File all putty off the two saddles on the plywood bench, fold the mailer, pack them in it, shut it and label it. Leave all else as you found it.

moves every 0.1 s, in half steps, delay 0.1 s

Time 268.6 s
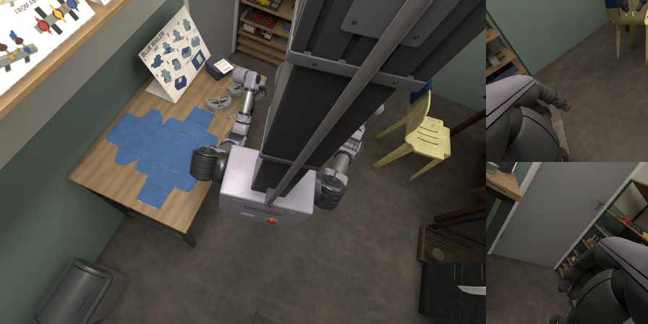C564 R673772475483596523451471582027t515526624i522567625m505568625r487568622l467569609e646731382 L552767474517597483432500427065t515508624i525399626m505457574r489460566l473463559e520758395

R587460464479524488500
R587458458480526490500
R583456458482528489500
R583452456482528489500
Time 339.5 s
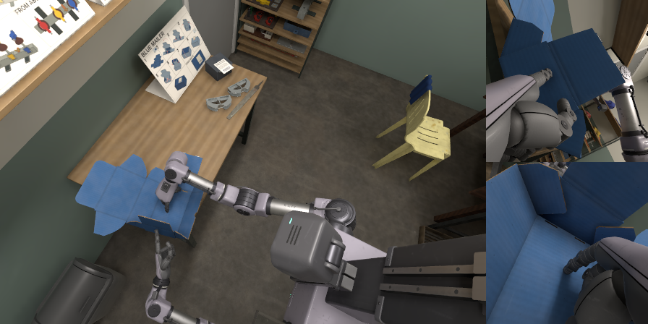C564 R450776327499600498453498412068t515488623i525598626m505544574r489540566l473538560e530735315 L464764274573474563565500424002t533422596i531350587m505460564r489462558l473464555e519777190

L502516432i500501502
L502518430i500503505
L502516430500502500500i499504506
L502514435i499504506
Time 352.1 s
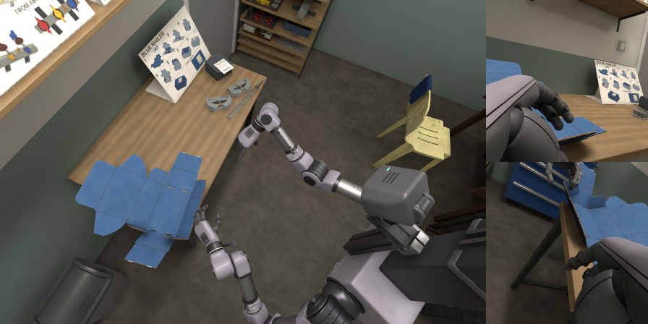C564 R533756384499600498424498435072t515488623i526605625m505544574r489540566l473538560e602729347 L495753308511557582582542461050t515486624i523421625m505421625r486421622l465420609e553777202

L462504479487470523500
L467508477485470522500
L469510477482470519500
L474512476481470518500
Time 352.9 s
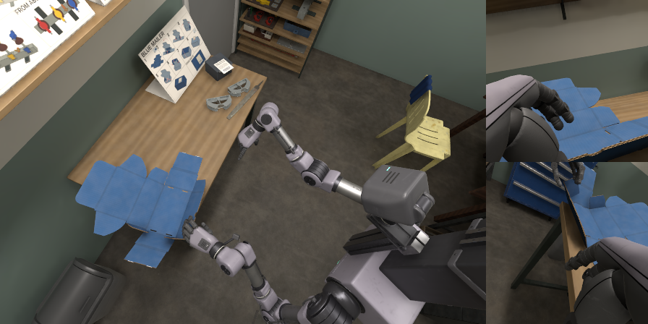C564 R533756385499600499424498435072t515488623i526605625m505544574r489540566l473538560e602729347 L481756298466568564580557482050t515486624i523421625m505421625r486421622l465420609e565783215

hold
hold
hold
hold
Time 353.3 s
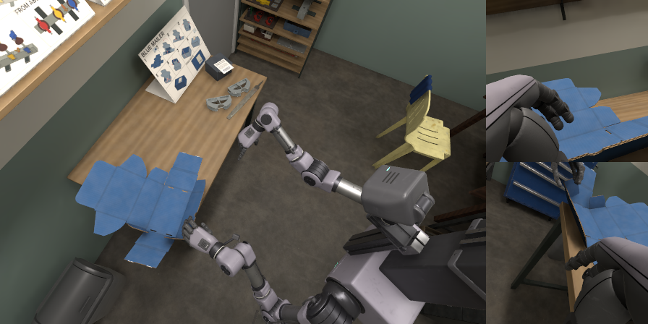C564 R533756384499600499424498435072t515488623i526605625m505544574r489540566l473538560e602729347 L481756298466568564580558481050t515486624i523421625m505421625r486421622l465420609e565783215

hold
L499500501
hold
hold
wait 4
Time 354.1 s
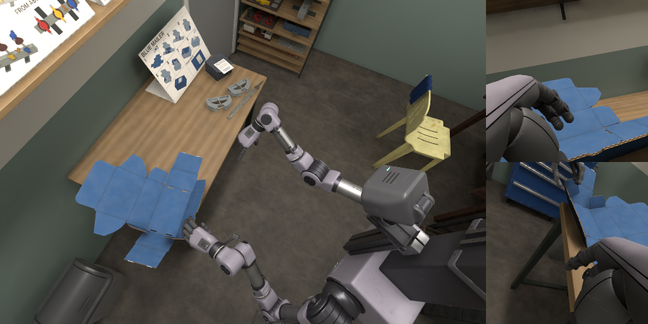C564 R533756384499600499424498435072t515488623i526605625m505544574r489540566l473538560e602729347 L481756299466569564580557481050t515486624i523421625m505421625r486421622l465420609e565783216

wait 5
L488508516497500492500t500499500i500501500r500501500l500501500
L477518531496500483500t500495500i500504500m500504500r500505500l501504500
L470520538496500480500t500492500i499508500m500507500r501508500l502507500
L473520535495500482500t500489500i499510500m500510500r501510500l502510500
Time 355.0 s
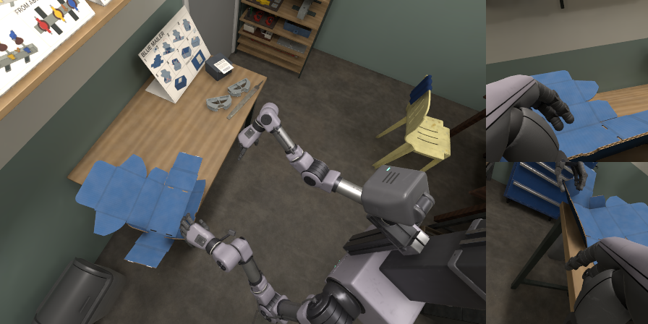C564 R533756384499600499424498435072t515488623i526605625m505544574r489540566l473538560e602729347 L478759303472572563584550480045t515483624i523423625m505423625r487423622l466422609e562783221

L483520528497500489500t500499500i500501500m500500501r500504500l501505500
L492522520498500496500t500490498i500504499m500501500r500503500l501504500
L495522517t500501500i500502500m500501500r500502500l500501500
L494520516t500497500i500504500m500505500r500503500l501503500
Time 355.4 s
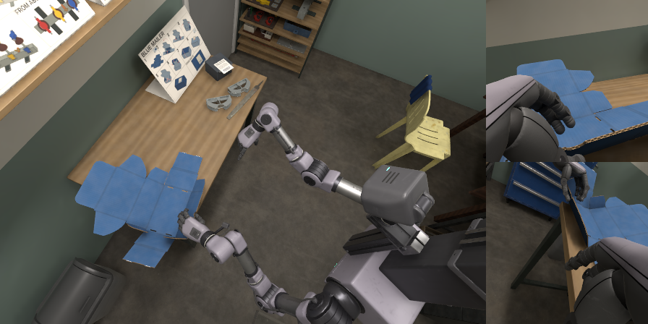C564 R533756384499600499424498435072t515488623i526605625m505544574r489540566l473538560e602729347 L475763309477575562587544479030t515474624i523430625m505427625r487430622l467430609e559782229

Lt500499501i500503500m500505500
L497504503t500497500i500502500m500501500
Lt501481495i499510498m500504499
Lt499500500i500500501m500501500
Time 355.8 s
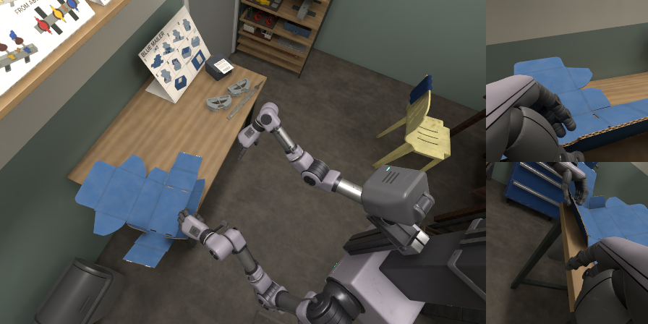C564 R533756384499600499424498435072t515488623i526605625m505544574r489540566l473538560e602729347 L474766310477575562587544479024t515472624i522433625m505432625r487433622l468432609e560782231

Lt500495499i500502500m500502500r500503500l501502500
L500498500t500509502i500496501r500501500l500500499
Ll500499500
Lt500502501i500502500m500502500r500503500l501503500
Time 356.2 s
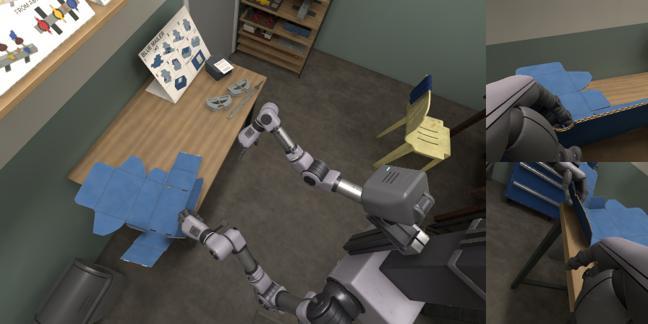C564 R533756384499600499424498435072t515488623i526605625m505544574r489540566l473538560e602729347 L474765310477575562587544479019t515469623i522435625m505434625r488434622l468433609e560782231

Lt500497501i500505500m500504500r501506500
Lm500504500l501505500
Lt500496500i500505500m500504500r501506500l501505500
Lt500495500i500505500m500504500r501506500l501505500
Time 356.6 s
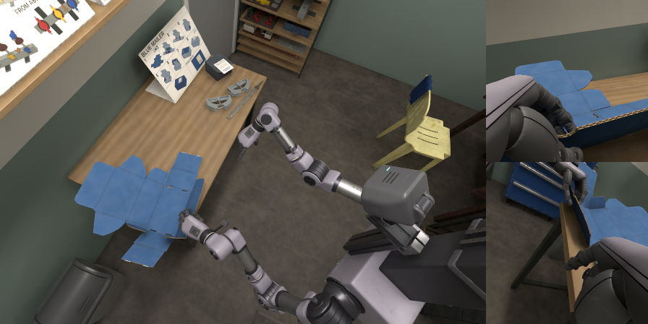C564 R533756384499600499424498435072t515488623i526605625m505544574r489540566l473538560e602729347 L474765310477575562587544479014t515468625i522439625m505438625r488440622l469437609e560782231

Lt500495500i500505500m500504500r501506500l501505500
Lt500495500i500505500m500505500r501506499l501505500
Lt500499500i499505500m500505500r500502499l501505500
Li500505500m500505500l501505500
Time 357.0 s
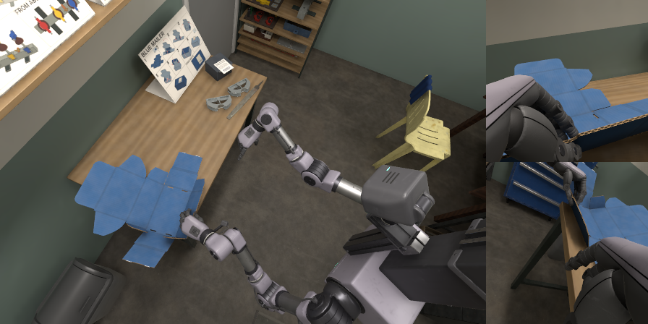C564 R533756384499600499424498435072t515488623i526605625m505544574r489540566l473538560e602729347 L474765310477575562587544479005t515464625i521445626m505443625r489445622l470444609e560782231

Lt500500499m500505500
Lt500495499i500502499m500499500l500501500
Lt501488497i500504498m500500499l500502500
Lt502481494i499507497m500502498r500502499
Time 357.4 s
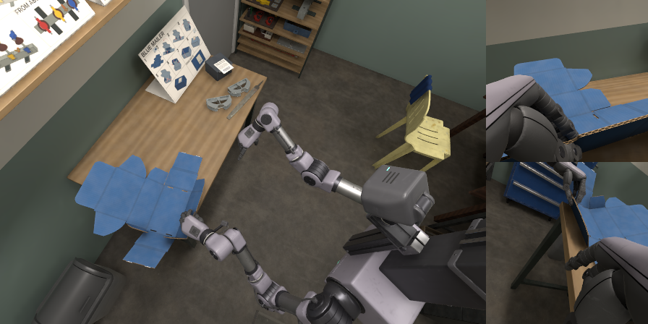C564 R533756384499600499424498435072t515488623i526605625m505544574r489540566l473538560e602729347 L474765310477575562587544479002t515465625i521449625m505446625r489446622l471447610e560782231

Lt502481493i499508496r500503499l500503499
Li499510496m500504498l501504499
hold
Ll500502499
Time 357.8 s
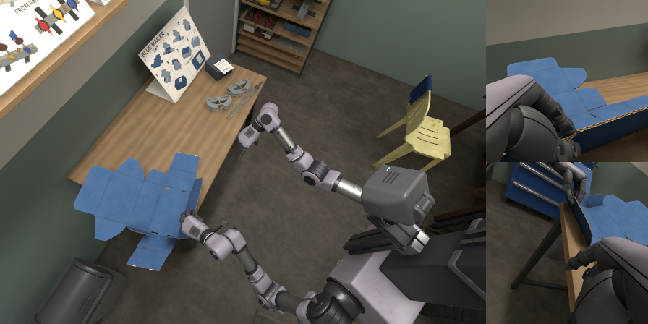C564 R533756384499600499424498435072t515488623i526605625m505544574r489540566l473538560e602729347 L474765310477575562587544479000t515461624i521448625m505447624r489447621l471448609e560782231

hold
hold
Ll500501500
L507500501500502500500
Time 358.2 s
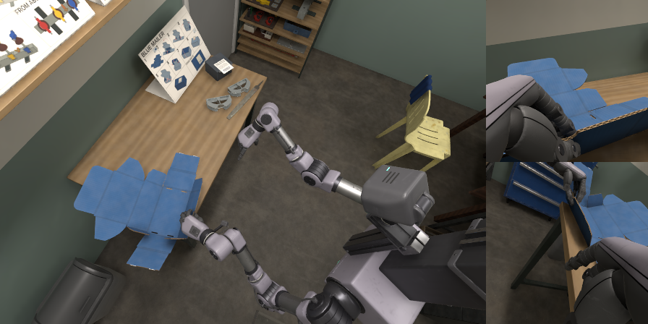C564 R533756384499600499424498435072t515488623i526605625m505544574r489540566l473538560e602729347 L474765310477575562587544479000t515462624i521449625m505447624r489447621l471448609e560782231

L522500509500510500500
L536500517500516500500
L542502520500520500500
L542500520501520499500
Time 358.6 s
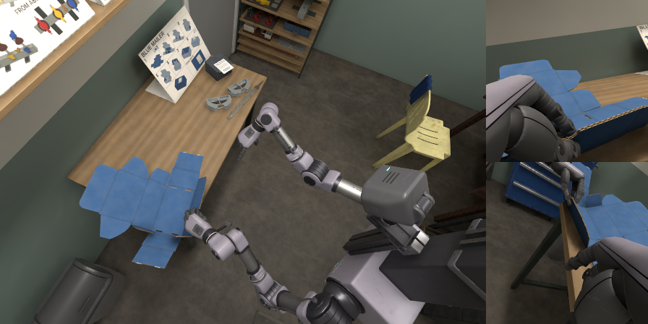C564 R533756384499600498424498435072t515488623i526605625m505544574r489540566l473538560e602729347 L479765313482575563585544471000t515461624i521448625m505447624r489448621l471449609e562782231

L539500520501520499500
L540500521500520500500
L539500520499520499500
L540500521501522499500i499512495m500502499
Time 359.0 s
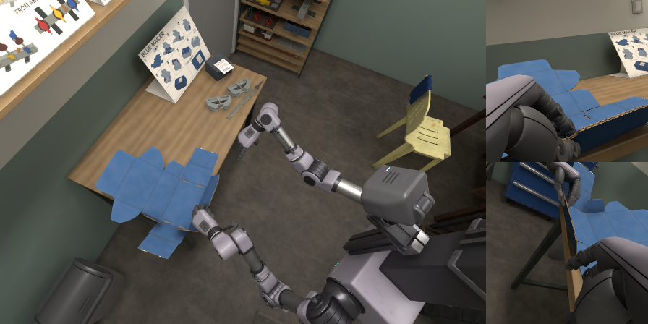C564 R533756384499600499424498435072t515488623i526605625m505544574r489540566l473538560e602729347 L489765317492575565580544459000t515461624i521448625m505447624r489448621l471449609e566783232

L538500521500520500500
L532500519500518500500
L519498512
hold
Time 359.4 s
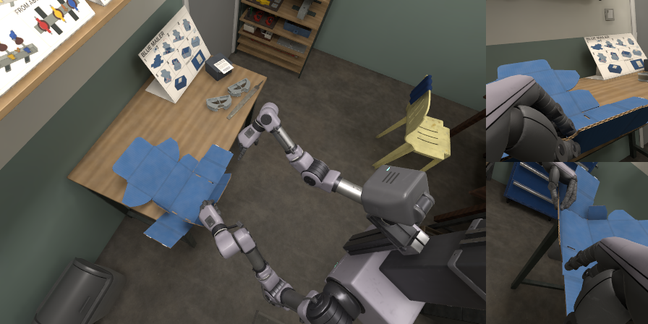C564 R533756384499600499424498435072t515488623i526605625m505544574r489540566l473538560e602729347 L497766322501575566573544449000t515461624i521448625m505447624r489448621l471449609e568783234

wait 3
Lt501491497i499507497m500501499
Lt500499500i500501500m500501500r500501500
Lt500501500i500499500m500499500r500499500l500499500
hold
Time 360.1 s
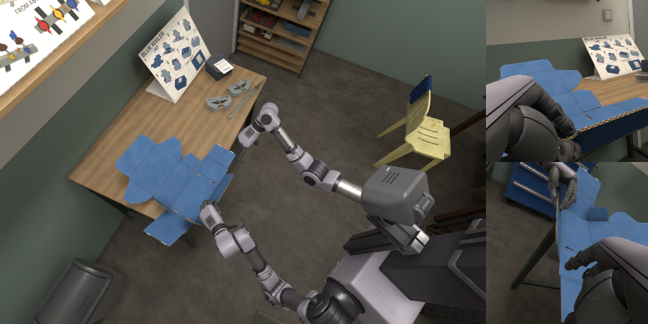C564 R533756384499600499424498435072t515488623i526605625m505544574r489540566l473538560e602729347 L497765322501575566573544449001t515463625i521448626m505447624r489448621l471449609e568783234

Lt500500499i500499500m500498500r500498500l500498500
Li500499500m500498500r500498500l500498500
Lt500504500i500495500m500495500r500495500l499495500
Lt500509500i501485501m500492501r499491500l498493500
Lt500511500i501486499m500489501r499490500l498489500
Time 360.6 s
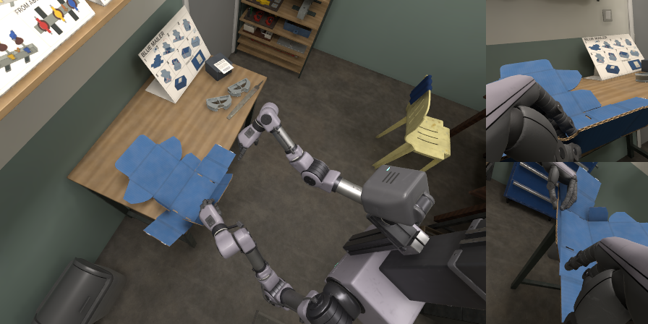C564 R533756384499600499424498435072t515488623i526605625m505544574r489540566l473538560e602729347 L497765322501575566573544448007t515466624i521444626m505443624r488443621l470445609e568783234

Lt500511500i501488499m500488501r499490501l497486500
Li501493499m500491500r499490501
Ll498491500
hold
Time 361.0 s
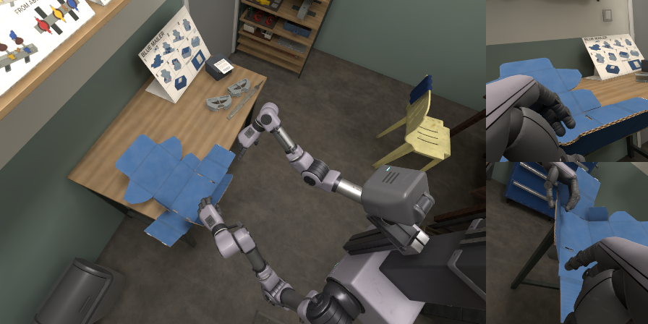C564 R533756384499600499424498435072t515488623i526605625m505544574r489540566l473538560e602729347 L497765322501575566573544448033t515477624i523429625m505430625r487430622l467431609e568783234

hold
hold
hold
L500490492
L499470475
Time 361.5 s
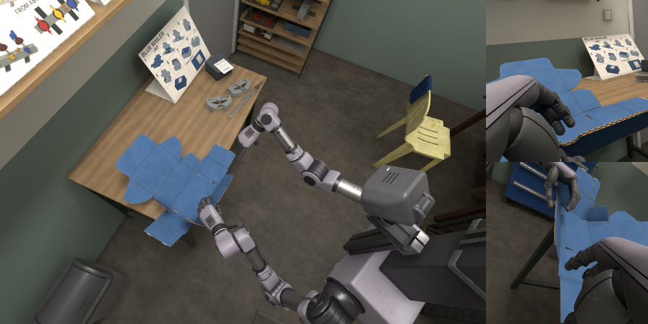C564 R533756384499600499424498435072t515488623i526605625m505544574r489540566l473538560e602729347 L497765322501575566573544448035t515478624i523428625m505429625r487428622l466427609e568783234

L498456460
L498450455
L500458462
L501480482
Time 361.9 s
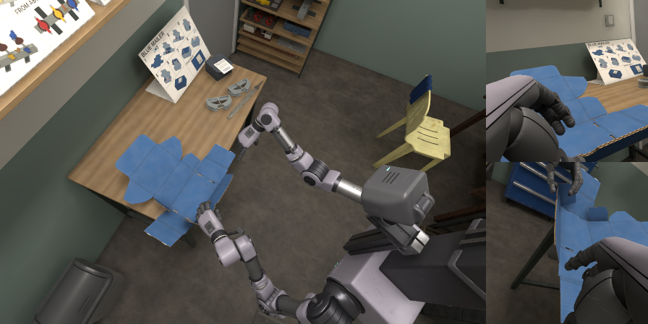C564 R533756384499600498424498435072t515488623i526605625m505544574r489540566l473538560e602729347 L496755313501575566573544449035t515478624i523428625m505429625r487428622l466427609e561782226

L500496497
hold
hold
hold
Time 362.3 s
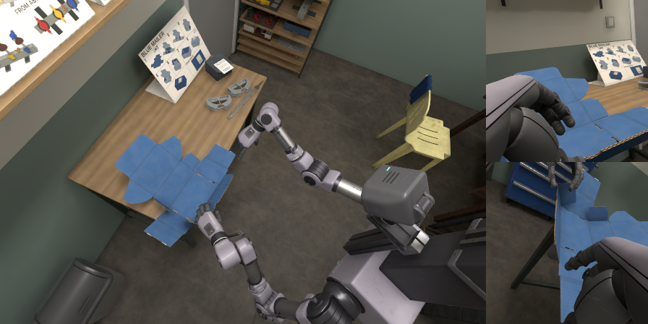C564 R533756385499600499424498435072t515488623i526605625m505544574r489540566l473538560e602729347 L497754312501575566573544449035t515478624i523428625m505429625r487428622l466427609e558782223

hold
hold
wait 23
Rt501501500i500501500
Rt524516503i501508497m500500510r500500503
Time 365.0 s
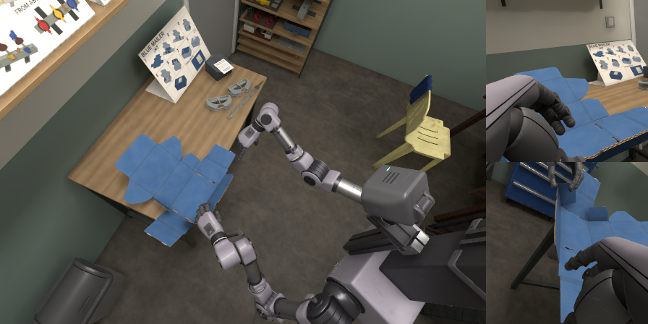C564 R533756384499600499424498435072t515488623i526605625m505544574r489540566l473538560e602729347 L496754312501575566573544448035t515478624i523428625m505429625r487428622l466427609e558782223

Rt552545494i502522488m500517538r500502523l500499509
Rt557574475i504532479m500565549r498535551l498512533
Rt528588456i503529477m500598523r493587539l490552542
Rt490574457m500590488r491596509l484577520
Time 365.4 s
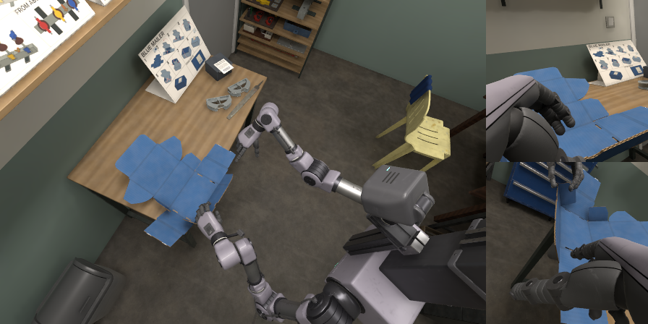C564 R533756384499600499424498435048t576544610i529631610m505582625r488555609l473541584e602729347 L496754312501575566573544448035t515478624i523428625m505429625r487428622l466427609e558782223

Ri501506493r494564484l485571491
Rt489512494i500504496m500511491l493530488
Rt495500504i500501499m500484511l498507494
Rt494491512i499490509m500433521r503468516l503487508
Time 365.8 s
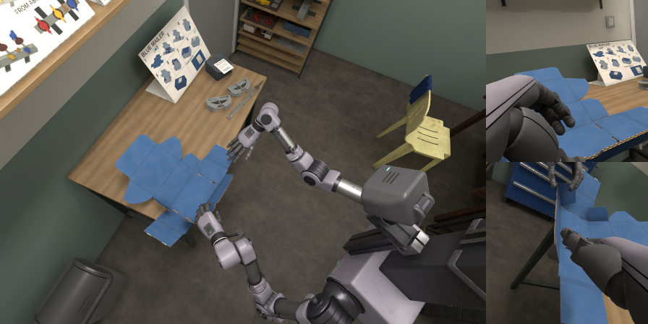C564 R533756384499600498424498435030t562600576i530640601m505649606r481639603l457617591e602729347 L496754312501575566573544448035t515478624i523428625m505429625r487428622l466427609e558782223

Rt484486515i497477517m500398487r508415506l511448511
Rt476482513i497475516m500413451r508403463l516423482
Ri498484508m500459441r504438438l512437457
Rt487495500i499495502
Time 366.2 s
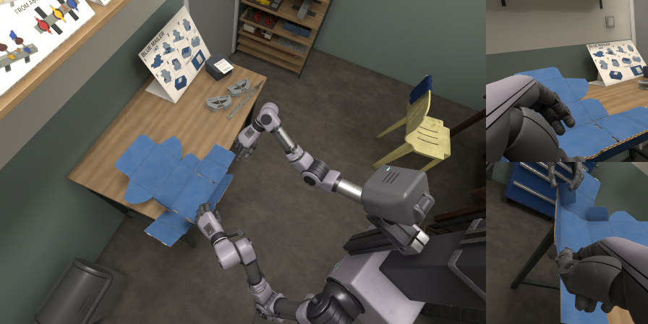C564 R533756384499600499424498435000t542584593i527613621m505541586r489541591l472547590e602729347 L496754312501575566573544448035t515478624i523428625m505429625r487428622l466427609e558782223

Rt495496501i500500499l500497477
Rt497497501i500502498m500500496
Rt499497503i501508497l500500497
Ri501507497m500500499
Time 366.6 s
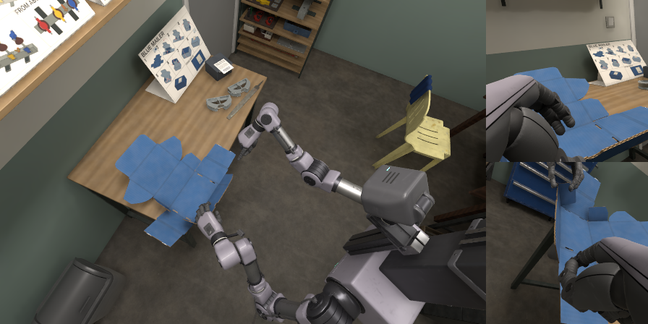C564 R533756384499600499424498435000t533578594i526607624m505540564r489538559l473536556e602729347 L496754312501575566573544448035t515478624i523428625m505429625r487428622l466427609e558782223

Rt500500501i501507497
Ri501507496
Ri501507496
Ri501507496
Ri501507496
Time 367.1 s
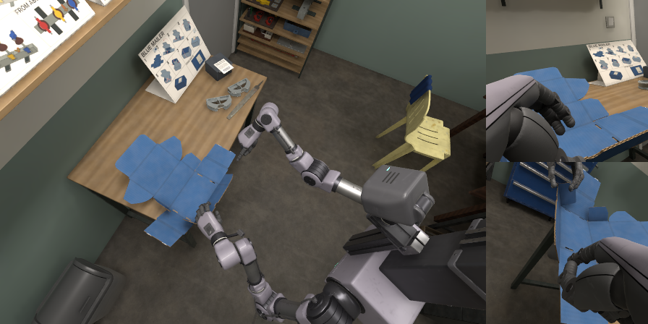C564 R533756384499600499424498435000t533578596i527615620m505540564r489538559l473535556e602729347 L496754312501575566573544448035t515478624i523428625m505429625r487428622l466427609e558782223

Ri501507496
Ri501507496
Ri501507496
Ri501506495
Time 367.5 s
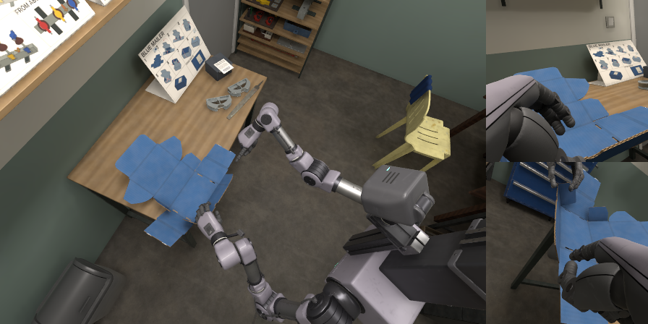C564 R533756384499600499424498435000t533578596i528622616m505540564r489538559l473535556e602729347 L496754312501575566573544448035t515478624i523428625m505429625r487428622l466427609e558782223

Ri501506495
Ri501508493
Ri501510491
Ri501510491 Lt500505501i501494502m500506497r500502499
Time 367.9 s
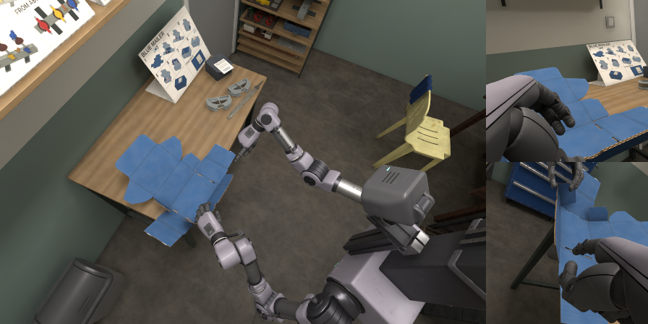C564 R533756384499600499424498435000t533578596i529630610m505540564r489538559l473535556e602729347 L496754312501575566573544448035t515478624i523428625m505429625r487428622l466427609e558782223

Ri501509490 Lt500516502i502482503m500520483r501517490l502509498
Lt500527500i503473500m500525467r502531470l505525488
Lt500527497i502475497m500519459r501527456l507535466
Lt500519497m500509471r500513461l504524458
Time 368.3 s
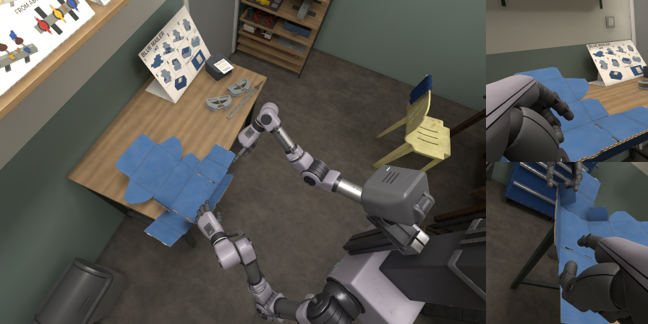C564 R533756384499600499424498435000t533578596i530642598m505540564r489538559l473535556e602729347 L496754312501575566573544448049t515494626i524410628m505449607r488447609l469439606e558782223

Lm500501485r500502476l501508466
Lm500500493l500500487
Lr500500495l500500495
Ll500500497
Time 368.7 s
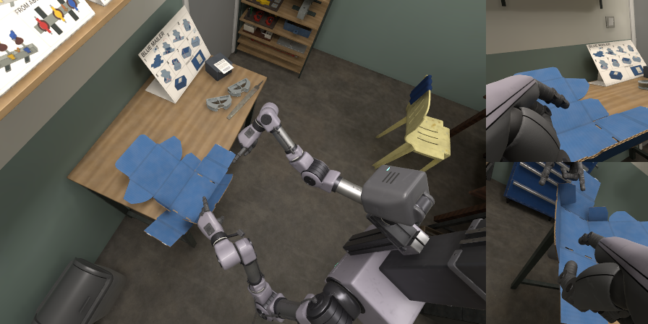C564 R533756384499600499424498435000t533578596i530643597m505540564r489538559l473535556e602729347 L496754312501575566573544449071t515512623i526395625m505456576r489460569l473462562e558782223

hold
R500490500e500490500 L500490500e499490501
R500474500e500474500 L500474500e499474501
R499462501e500462500 L500462500e500462500
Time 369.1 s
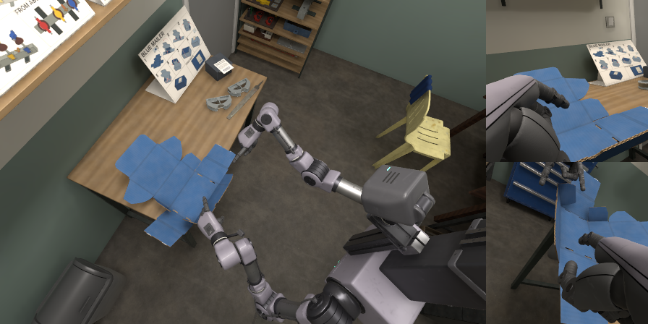C564 R533755384499600498424498435000t533578596i530643597m505540564r489538559l473535556e602728347 L497753312501575566573544448071t515512623i526395625m505456574r489460566l473463560e558781223

R500460500e500460500 L500460500e500458500
R500466500e500464500 L500466500e501462499
R500480500e500478500 L500480500e500476500
hold
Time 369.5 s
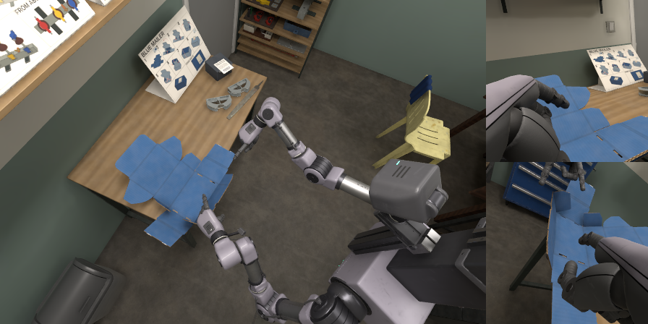C564 R533747384499600499424498435000t533578596i530643597m505540564r489538559l473535556e602720347 L496745312501575566573544448071t515512623i526395625m505456574r489460566l473463559e558772223

hold
hold
hold
hold
hold
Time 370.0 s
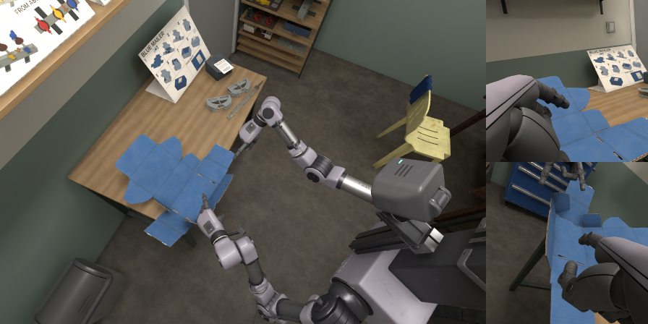C564 R533746384499600499424498435000t533578596i530643597m505540564r489538559l473535556e602719347 L496744312501575566573544448071t515512623i526395625m505456574r489460566l473463559e558772223

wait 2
B501500502
B503496510
R500500500 L500500500 B507490523
B511485537
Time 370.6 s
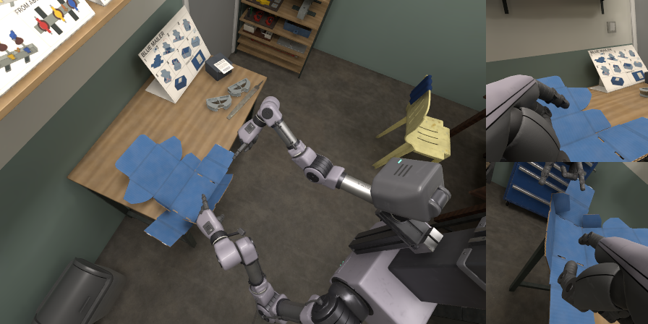C564 R532746384499600498425498434000t533578596i530643597m505540564r489538559l473535556e601719347 L496744311500575566574544449071t515512623i526395625m505456574r489460566l473463559e558772222

B515480550
B518477559
B521474566
B523472570
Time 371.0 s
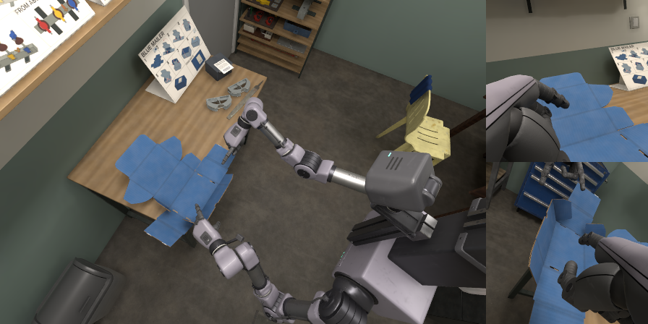C564 R516746378499600498435498424000t533578596i530643597m505540564r489538559l473535556e589719352 L491744301491575565581544461071t515512623i526395625m505456574r489460566l473463559e565772222

B523472570
B521473568
B520475565
B517479556
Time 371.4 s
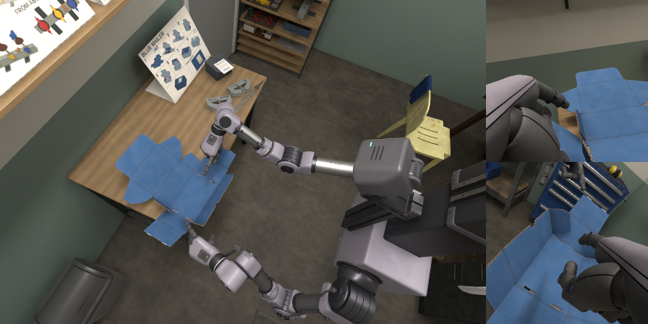C564 R493746366500600498453498412000t533578596i530643597m505540564r489538559l473535556e570719356 L485744285477575562587544479071t515512623i526395625m505456574r489460566l473463559e575772224

B514482546
B510487533
B506492519
hold
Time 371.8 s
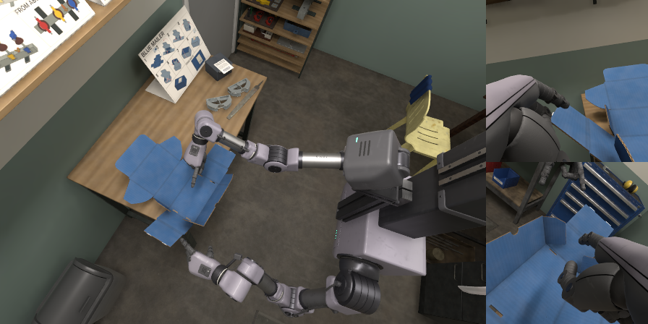C564 R479746355500600498466498406000t533578596i530643597m505540564r489538559l473535556e558719356 L483744274468575558589544492071t515512623i526395625m505456574r489460566l473463559e581772226

hold
B500500500
hold
hold
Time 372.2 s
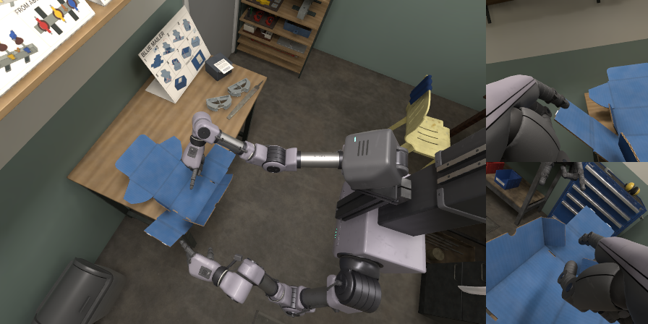C564 R478746354500600498468498405000t533578596i530643597m505540564r489538559l473535556e557719356 L483744273468575557589544493071t515512623i526395625m505456574r489460566l473463559e581772227

hold
hold
hold
hold
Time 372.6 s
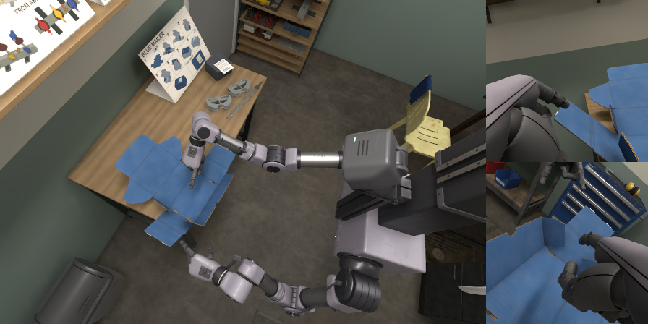C564 R478746354500600498468498405000t533578596i530643597m505540564r489538559l473535556e556719356 L483744273467575557589544493071t515512623i526395625m505456574r489460566l473463559e581772227

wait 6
L493504511492512500500
L487508521482524501500
L483506526480530502500
L483506526480530504500
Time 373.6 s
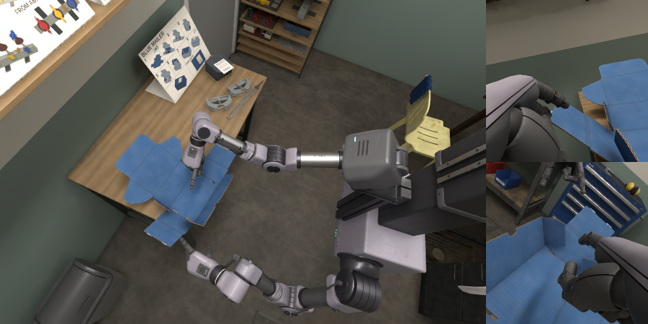C564 R478746354500600498468498405000t533578596i530643597m505540564r489538559l473535556e556719356 L482745275472579555588544482071t515512623i526395625m505456574r489460566l473463559e578771227

L487504525480530504500
L487504525480530504500
L485502526480528504500
L483500528480530504500
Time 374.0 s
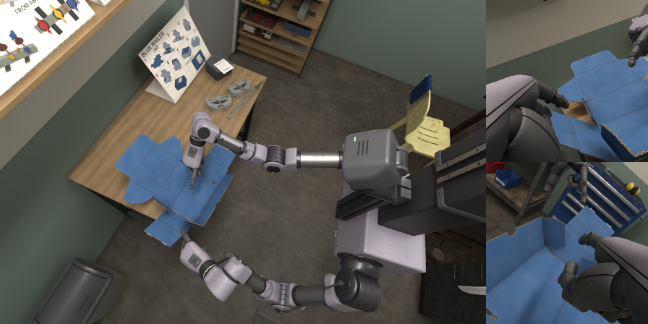C564 R478746354500600498468498405000t533578596i530643597m505540564r489538559l473535556e556719356 L479747280482586548580541456071t515512623i526395625m505456574r489460566l473463559e568767230

L484498530483530505500
L484496530483530505500
L485498532483530505500
L484498536483532507500
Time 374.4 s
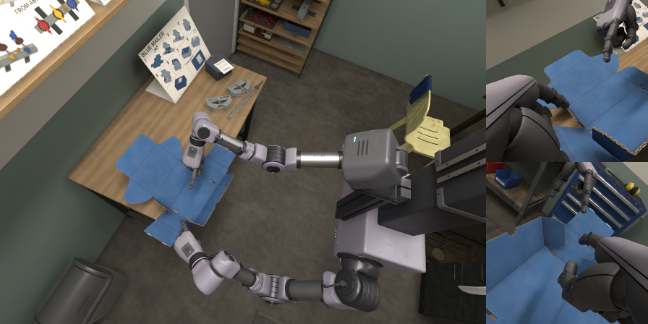C564 R478746354500600498468498405000t533578596i530643597m505540564r489538559l473535556e556719356 L476747286488592538565536434071t515512623i526395625m505456574r489460566l473463559e558762238

L484498536485532507500
L485498540485532507500
L484498544485532507500
L485500546485532507500
